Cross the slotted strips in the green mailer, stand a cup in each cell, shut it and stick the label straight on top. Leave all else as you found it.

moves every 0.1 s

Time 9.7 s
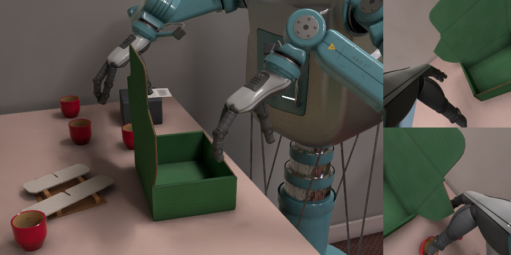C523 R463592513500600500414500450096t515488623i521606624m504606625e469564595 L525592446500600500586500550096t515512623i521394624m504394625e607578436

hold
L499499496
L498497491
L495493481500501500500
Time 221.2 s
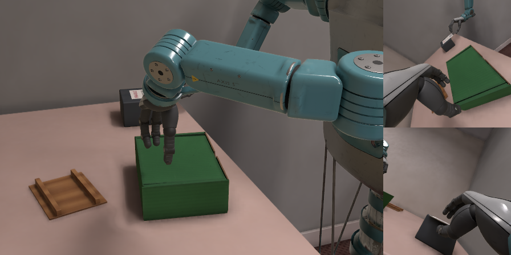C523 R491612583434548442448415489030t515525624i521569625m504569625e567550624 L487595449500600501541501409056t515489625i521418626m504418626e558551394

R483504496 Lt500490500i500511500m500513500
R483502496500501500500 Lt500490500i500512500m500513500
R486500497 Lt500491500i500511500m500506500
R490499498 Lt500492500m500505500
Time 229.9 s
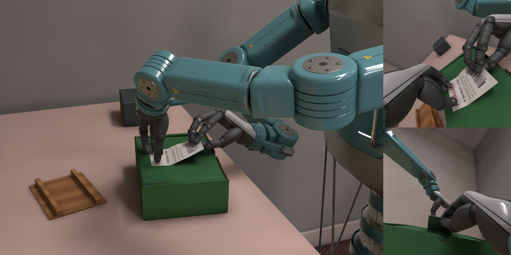C523 R505606479422527444455413520000t515541623i520551625m504556625e533591566 L482610475500600500533500406025t515474625i521434625m504433625e549557416

Li499498499
L501502499i499498500
R500501500 L502497499
R500502500 L507494501t501497500i500501500m500501500
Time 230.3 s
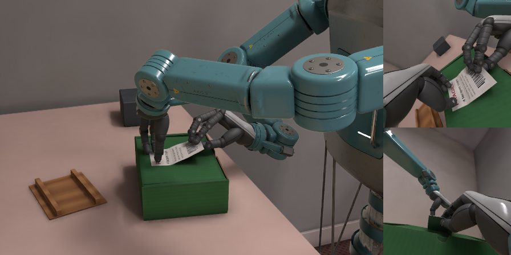C523 R505607479422527444455413520000t515541624i520551625m504556625e533592566 L483609474500600500533500406026t515474624i520432625m504432625e549557415

R500502500 L515495503t501491499i500506499m500503499
L516501503t502485496i500510497m500505498
R500501499 L511507501t500503501i501499501m500499501
L504508500
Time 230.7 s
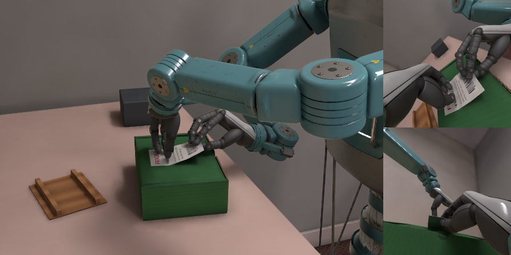C523 R505607479422527444455413520000t515541624i520551625m504556625e533592566 L488610475500600500533500406015t516466623i521437624m504435625e551558410

R500501500 L501505500m500497501
L501501500t499507501i500496500m500498500
L502497500i500496500
L507495501t500506501i500496500e502494494
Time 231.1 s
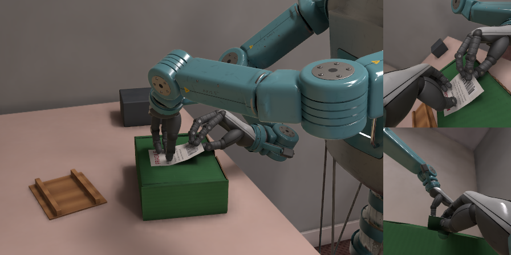C523 R505607479422527444455413520000t515541624i520551625m504556625e533592566 L488609475500600500533500406026t515474624i521432625m504432625e551558410

L515495502i500499500e504494488
L517501503t501500500e505498487
L510507502t500498500i500501500
Rt501504498i500493497m500499499 L503509500
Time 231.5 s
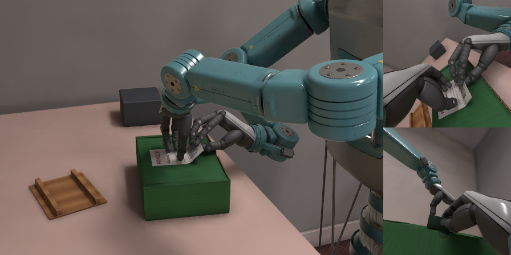C523 R505608479422528444455413520000t515541624i520551625m504555624e533592566 L493609476500600500533500406028t515475624i521432625m504432625e552557406

Rt501504499i500494498m500501500 L501506500
Rt501506498i500493497m500501500
Rt502509497i500492497 Lt500498499
Rt502511497m500499500
